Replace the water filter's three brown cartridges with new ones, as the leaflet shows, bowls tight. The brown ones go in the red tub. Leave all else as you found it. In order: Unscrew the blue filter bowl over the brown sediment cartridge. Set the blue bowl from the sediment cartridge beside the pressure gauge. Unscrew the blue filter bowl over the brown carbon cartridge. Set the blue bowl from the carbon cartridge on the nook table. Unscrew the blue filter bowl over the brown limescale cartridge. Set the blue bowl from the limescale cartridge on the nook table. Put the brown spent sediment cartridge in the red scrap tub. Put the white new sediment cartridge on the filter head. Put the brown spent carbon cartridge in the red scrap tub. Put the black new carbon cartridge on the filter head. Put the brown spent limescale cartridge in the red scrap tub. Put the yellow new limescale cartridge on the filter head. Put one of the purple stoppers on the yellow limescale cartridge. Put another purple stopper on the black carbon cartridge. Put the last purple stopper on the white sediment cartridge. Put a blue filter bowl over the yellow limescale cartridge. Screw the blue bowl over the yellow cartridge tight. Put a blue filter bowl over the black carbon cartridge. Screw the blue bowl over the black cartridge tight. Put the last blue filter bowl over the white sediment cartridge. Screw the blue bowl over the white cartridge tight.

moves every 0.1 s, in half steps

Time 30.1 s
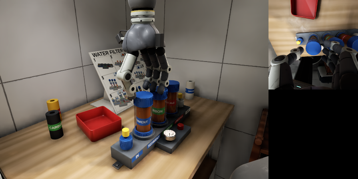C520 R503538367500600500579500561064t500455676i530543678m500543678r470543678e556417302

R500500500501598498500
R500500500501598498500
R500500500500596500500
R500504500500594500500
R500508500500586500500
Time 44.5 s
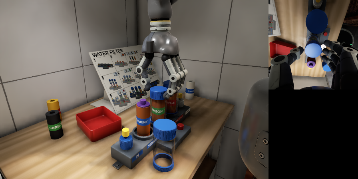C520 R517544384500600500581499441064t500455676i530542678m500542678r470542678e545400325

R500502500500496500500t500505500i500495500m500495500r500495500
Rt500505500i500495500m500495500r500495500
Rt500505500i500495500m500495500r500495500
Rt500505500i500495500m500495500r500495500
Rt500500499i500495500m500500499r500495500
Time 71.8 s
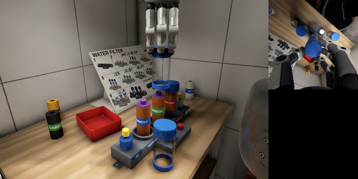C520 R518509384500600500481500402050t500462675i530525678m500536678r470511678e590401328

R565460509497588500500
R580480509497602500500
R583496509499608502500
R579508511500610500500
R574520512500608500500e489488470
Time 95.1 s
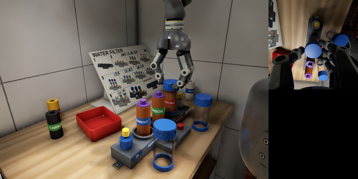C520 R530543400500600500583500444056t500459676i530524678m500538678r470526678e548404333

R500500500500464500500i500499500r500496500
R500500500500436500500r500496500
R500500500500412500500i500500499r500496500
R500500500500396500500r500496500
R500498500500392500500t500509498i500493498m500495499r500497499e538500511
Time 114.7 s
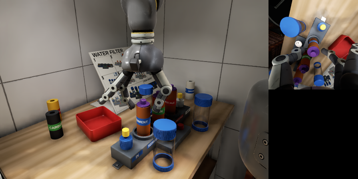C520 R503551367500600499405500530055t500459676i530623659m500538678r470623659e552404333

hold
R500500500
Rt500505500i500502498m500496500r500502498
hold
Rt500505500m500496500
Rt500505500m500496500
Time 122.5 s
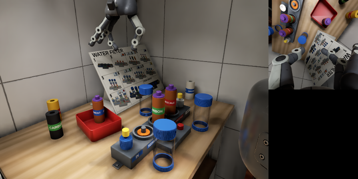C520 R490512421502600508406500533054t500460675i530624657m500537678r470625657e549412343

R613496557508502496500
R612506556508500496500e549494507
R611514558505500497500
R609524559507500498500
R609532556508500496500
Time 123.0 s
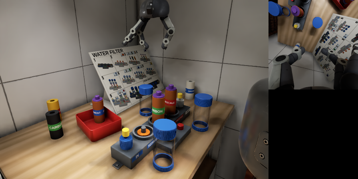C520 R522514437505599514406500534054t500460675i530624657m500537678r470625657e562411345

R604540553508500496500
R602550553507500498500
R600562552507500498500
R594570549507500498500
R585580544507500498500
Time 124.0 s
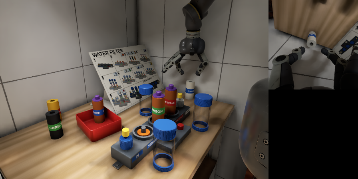C520 R567551460508597523406500534054t500460675i530624657m500537678r470625657e578431362

R512518505504500498500e509510505
R503506500
hold
R497500500
hold
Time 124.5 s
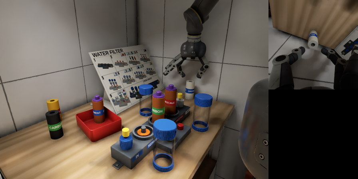C520 R568554461509596525406500534054t500460675i530624657m500537678r470625657e580433363

hold
hold
R501516498
R502532494499500502500
R501540496
R501536498
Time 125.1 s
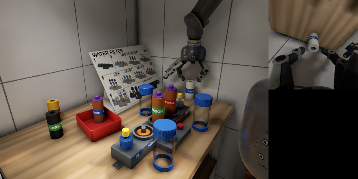C520 R568559460508597524406500534054t500460675i530624657m500537678r470625657e580436364

R500528500
R500516500
hold
hold
hold
Rt500504500m500496500
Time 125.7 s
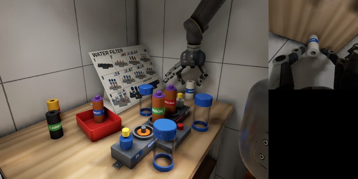C520 R568564460508597524406500534054t500460675i530624657m500537678r470625657e580438366

hold
Rt500504500
Rt500504500m500496500
Rt500504500m500496500
Rt500504500
Rt500504500m500496500
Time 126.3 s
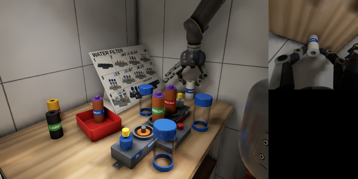C520 R568564460508597524406500534041t500466675i530624657m500531678r470625657e580438366

Rt500504500
Rt500501500m500501500
Rt500505499i500498502m500492498r500497502
Rt500511497i500493506m500481495r500493506
Rt500517495m500474491r500493506
Ri500492506r500492506
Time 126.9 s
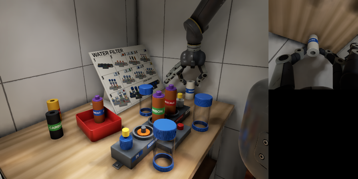C520 R568564460508597524406500534035t500469676i530618662m500527677r470618662e580438366

Rt500518494i500492506m500475491r500492506
Ri500492506r500492506
Ri500492505r500492505
R500500500i500492505r500492505
R500484500i500492505r500492505
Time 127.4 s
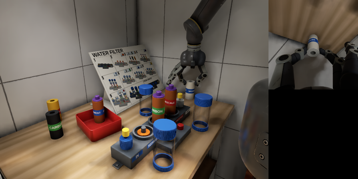C520 R568564460508597524406500534035t500470675i530606671m500528677r470606670e580438366

R500454500i500492505r500492505
R494422498i500493504r500492504
R484396497
R467386493498498499500
R447390485r500497501
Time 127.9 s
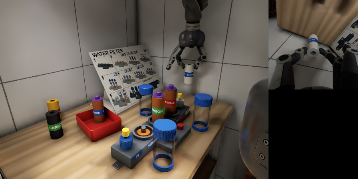C520 R563539459508597525405500533034t500470675i530599675m500528677r470597675e578426358

R429402473
R416418464
R406434453
R399450443
R401464434
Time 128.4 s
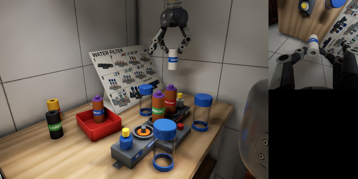C520 R538519446509597525405500533034t500470675i530599675m500528677r470595676e567413347

R403478425499498502500e469468462
R407488418e474470463
R414496413
R419504407
R425512402498498499500
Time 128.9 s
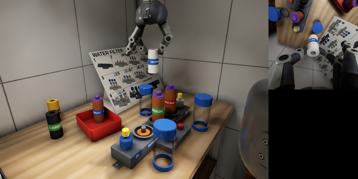C520 R514518422508597525405500532034t500470675i530599675m500528677r470595676e559404336

R435520397
R444528392
R456536391499498502500
R468542391
R481550391
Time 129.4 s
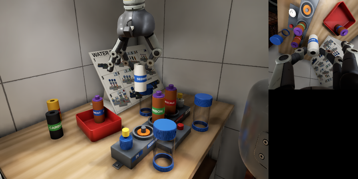C520 R501528392508597525405500530034t500470675i530599675m500528677r470595676e552398325

R493558393
R505560400
R512556414
R511546434
R509534455
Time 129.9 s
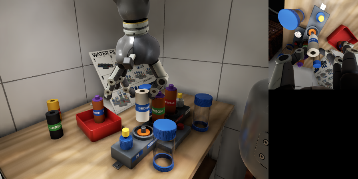C520 R502543369507597525405500530034t500470675i530599675m500528677r470595676e547397319

R506520474
R505508488
hold
hold
hold
hold
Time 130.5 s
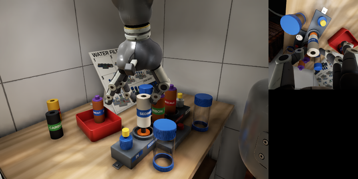C520 R503545366507597524405500530034t500470675i530599675m500528677r470595676e545397319

hold
hold
R500502500
R500506500502498501500
R500508500
R500510500
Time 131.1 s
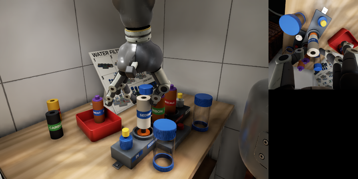C520 R503546366507597525404499530034t500470675i530599675m500528677r470595676e545397319

R498510499
R498510499
R500510500
R502510501
R502510501e498506512
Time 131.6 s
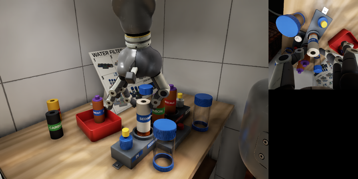C520 R503549366507597525404499530034t500470675i530599675m500528677r470595676e543399321

R500510500e498506512
R500510500
R498510499
hold
hold
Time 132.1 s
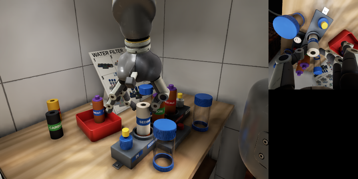C520 R502552366507597525404499529034t500470675i530599675m500528677r470595676e542400323

hold
R502500501500502500500t500509498m500487497
R502500501500504500500t500501500m500499500
R500500500500504500500t500498500m500501500
Rt500497500m500502500
Rt500496500m500503500
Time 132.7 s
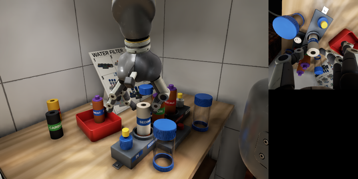C520 R503552366507597525405499532039t500467676i530599675m500530678r470595676e541400323

Rt500493500i500507496m500507500r500508496
Ri500515491m500507500r500516491
Rt500495500i500516490r500517491
Ri500515490r500516490
Ri500512491r500513490
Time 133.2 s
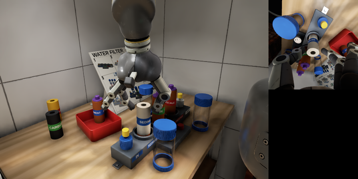C520 R503552366507597525405499532053t500461676i530615665m500537678r470613666e541400323

R500496500i500509492r500511491
R500476500
R502452501i500504496
R506436505496502502500i500505496
R513432516489504504500r500501499
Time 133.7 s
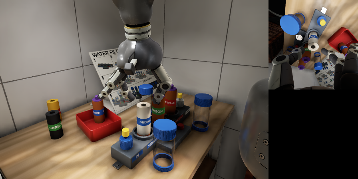C520 R503542367507597524405499532054t500460676i530621661m500538678r470624658e548396318

R526446534482504506500i500505496
R539466553478506508500i500502498
R547490562475508508500
R549508564476506506500
R537518549483504504500
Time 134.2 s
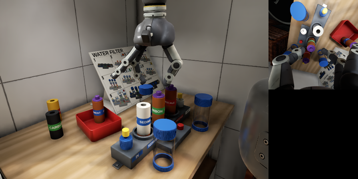C520 R513535380501600504407500537054t500460676i530623659m500538678r470624657e561397325

R523518529490504502500
R511512512
hold
hold
hold
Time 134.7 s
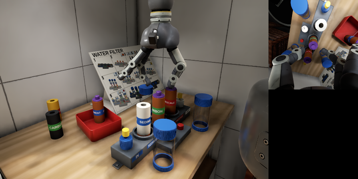C520 R517538384500600500408500539054t500460676i530623659m500538678r470624657e563400330

hold
R502522501
R502546501
R500554500
R498550499
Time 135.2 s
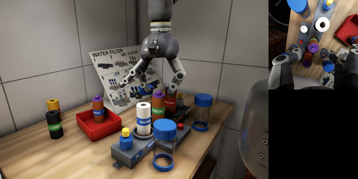C520 R517546384500600500408500539054t500460676i530623659m500538678r470624657e561403335

R500538500
R500522500
R500508500
hold
hold
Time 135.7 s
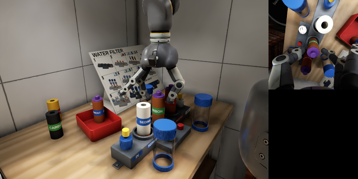C520 R517552384500600500408500539054t500460676i530623659m500538678r470624657e560406339

Rt500505500i500502498m500495500
hold
Rm500495500
Rt500505500m500495500
Rt500505500m500495500
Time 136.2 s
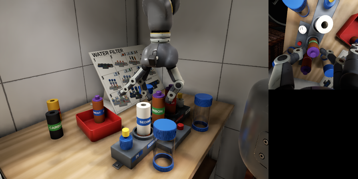C520 R517552384500600500408500539042t500466676i530622660m500531678r470624657e560406339

Rt500505500m500495500
Rt500505500m500495500
Rt500501500m500499500
Rt500506498i500501499m500489497r500497503
Rt500512496i500497502m500479493r500494505
Rt500517495i500493505m500473490r500493506
Rt500516495i500492506r500492506
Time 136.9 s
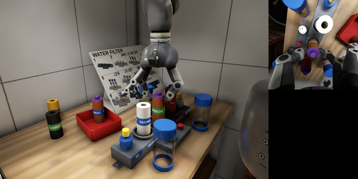C520 R517552384500600500408500539034t500469675i530615665m500527678r470620661e560406339

R500500500t500518494i500495504m500474490r500492506
Ri500498501r500492506
Rr500492505
Rt500517495r500492505
Ri500502498r500492505
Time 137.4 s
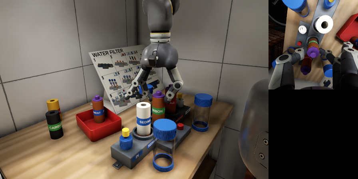C520 R517552384500600500408500539034t500470675i530604673m500527678r470608669e560406339

R500486500r500492505
R500460500r500492504
R492446501
R473450501r500495502
R444466505500504500500
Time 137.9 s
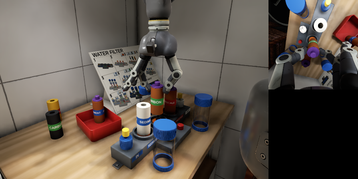C520 R514542384500600500408500539034t500470675i530602674m500527678r470597675e561402333

R407482509500506500500
R383496510500506500500
R373506509500506500500
R372512511500506500500e431550536
R372516511500506500500
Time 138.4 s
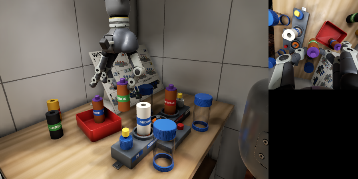C520 R483541387501600500410501544034t500470675i530602674m500527678r470596676e545411340

R383522510502506501500
R396526507502504501500
R417524506502502501500
R445522507502502501500
R472514503
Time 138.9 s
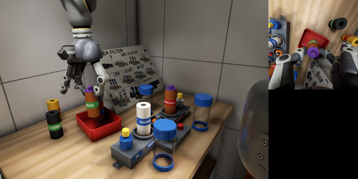C520 R457548389501600500412502548034t500470675i530602674m500527678r470596676e527425346

R490506502
hold
R500500500500500503500
hold
hold
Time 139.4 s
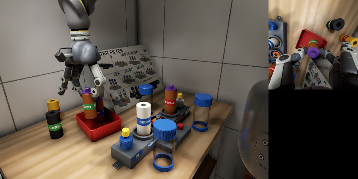C520 R455549390500600500412500548034t500470675i530602674m500527678r470596676e526426346

R503502500
R503508500
R503526500
R503546500
R500554500
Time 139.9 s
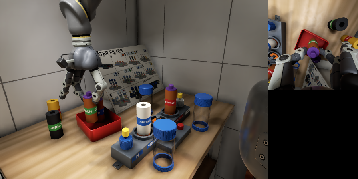C520 R456555389500600500412500548034t500470675i530602674m500527678r470596676e525429348

R500548500502500501500
R501532498
R502514501
R502504501
hold
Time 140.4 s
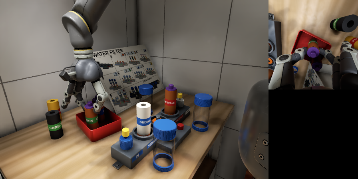C520 R456563390500600500412499548034t500470675i530602674m500527678r470596676e524433349

hold
R500500500500504500500t500513496i500505497m500480493r500499501
Rt500504499i500502499m500493498r500499500
R500500500500502500500t500499500i500501500m500501500r500500499
Rt500498500m500502500r500501500
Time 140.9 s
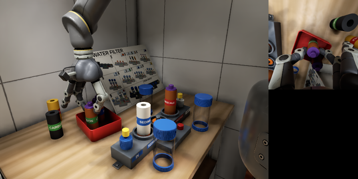C520 R456563390500600500413499550036t500469675i530603673m500528678r470595676e523433349

Rt500497500m500503500r500501500
Rt500496500i500498501m500503500
Rt500491500i500511493m500508500r500513493
Rt500493500i500514491r500517490
Ri500512492r500520488
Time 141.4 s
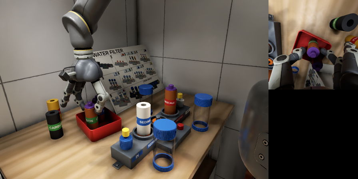C520 R456563390500600500413499550051t500462676i530610669m500536678r470606671e523433349

Ri500507495r500516489
R500494500i500505496r500511491
R500474500i500505496r500506494
R498450499i500505496r500504496
R497434497500498500500i500505496r500503497
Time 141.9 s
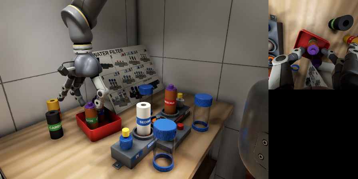C520 R456557390499600501413499550055t500460676i530618663m500538678r470619662e525430348

R493430496500494500500i500505495r500503497
R472438493500488497500i500505495
R447454485500482497500r500506494
R414482475498474499500i500503497
R395506470500468500500
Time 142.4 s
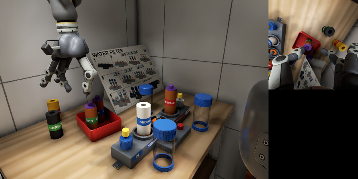C520 R444543386500600500407500537055t500460676i530619662m500538678r470618662e521428344

R402532474500470500500i500503497
R423546477500476500500i500506494
R451544488502484501500
R472534493502492501500
R488518498
